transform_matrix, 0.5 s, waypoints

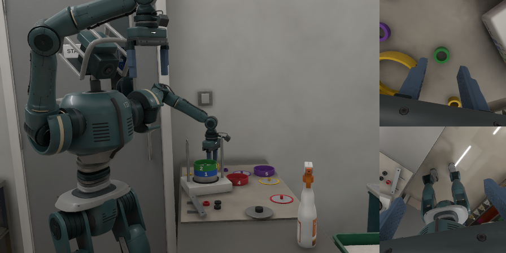R 409 -84 572, 0 0 -100, 0 -100 0, 110. L 85 628 82, 0 0 -100, 9 -100 0, 43. Base. Camera 1157 -792 601, -64 75 -18, 76 64 -3
right matrix: 1.000 -0.001 0.000 0.409 -0.001 -1.000 0.001 -0.084 0.000 -0.001 -1.000 0.572; gripper: 0.110
left matrix: 0.996 0.090 0.000 0.085 0.090 -0.996 0.002 0.628 0.000 -0.002 -1.000 0.082; gripper: 0.043
base: 0.000 0.000 0.000

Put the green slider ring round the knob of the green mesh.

right matrix: 1.000 -0.002 0.000 0.408 -0.002 -1.000 0.001 -0.084 0.000 -0.001 -1.000 0.572
left matrix: 0.995 0.099 0.000 0.081 0.099 -0.995 0.001 0.629 0.000 -0.001 -1.000 0.025
